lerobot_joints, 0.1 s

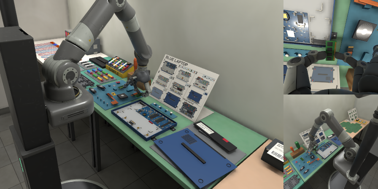R joints -11 41 2 105 -11 39 -91, 585 126 52, 1 2 -100, -9 100 2, 22, tips 0 -24 158, 30 125 156, 0 21 160, -30 125 156. Torso joints 785. Base. Camera -225 -868 737, 56 68 -47, 79 -61 5
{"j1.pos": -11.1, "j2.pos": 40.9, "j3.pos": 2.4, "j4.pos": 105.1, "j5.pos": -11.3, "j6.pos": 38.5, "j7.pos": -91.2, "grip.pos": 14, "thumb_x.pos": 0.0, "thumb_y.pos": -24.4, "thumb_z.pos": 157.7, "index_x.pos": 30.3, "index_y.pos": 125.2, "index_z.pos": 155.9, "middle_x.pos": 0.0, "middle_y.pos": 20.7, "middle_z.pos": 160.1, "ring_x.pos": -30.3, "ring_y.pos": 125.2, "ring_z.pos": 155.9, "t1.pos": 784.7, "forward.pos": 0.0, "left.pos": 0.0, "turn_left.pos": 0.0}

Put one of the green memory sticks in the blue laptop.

{"j1.pos": -4.7, "j2.pos": 38.9, "j3.pos": 2.6, "j4.pos": 109.3, "j5.pos": -10.4, "j6.pos": 36.4, "j7.pos": -96.1, "grip.pos": 5, "thumb_x.pos": 0.0, "thumb_y.pos": -20.3, "thumb_z.pos": 155.9, "index_x.pos": 30.3, "index_y.pos": 125.0, "index_z.pos": 156.0, "middle_x.pos": 0.0, "middle_y.pos": 16.2, "middle_z.pos": 158.0, "ring_x.pos": -30.3, "ring_y.pos": 125.0, "ring_z.pos": 156.0, "t1.pos": 783.9, "forward.pos": 0.0, "left.pos": 0.0, "turn_left.pos": 0.0}
